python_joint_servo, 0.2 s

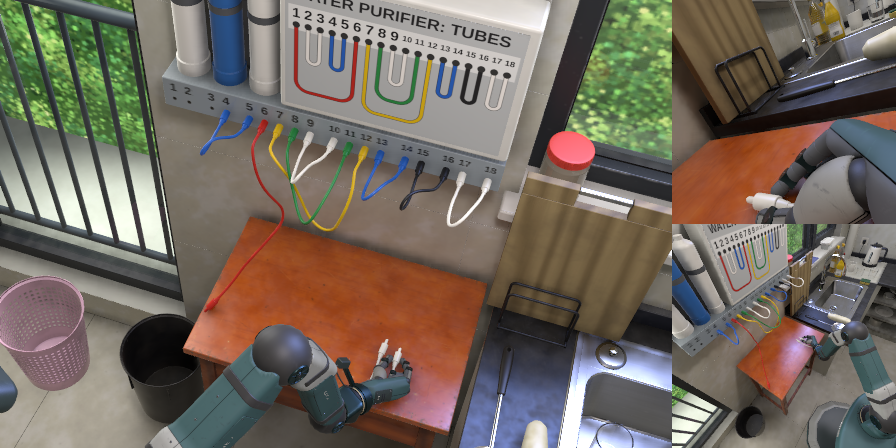R joints 28 50 118 -58 75, 618 -257 10, 89 19 -42, 19 -98 -2, 5, tips 17 33 125, 17 61 126, 7 44 66. Torso joints 513. Base. Camera -333 -455 1649, 59 22 -78, 40 -91 4
arm.servo_j([0.492, 0.873, 2.065, -1.010, 1.316])
arm.gripper.move(0.005)
arm.move_thumb(0.017, 0.033, 0.125)
arm.move_index(0.017, 0.061, 0.126)
arm.move_middle(0.007, 0.044, 0.066)
torso.move(0.513)
base.move(0.000, 0.000, 0.000)

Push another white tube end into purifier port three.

arm.servo_j([0.493, 0.875, 2.063, -1.007, 1.316])
arm.gripper.move(0.013)
arm.move_thumb(0.016, 0.027, 0.125)
arm.move_index(0.016, 0.067, 0.126)
arm.move_middle(0.007, 0.044, 0.068)
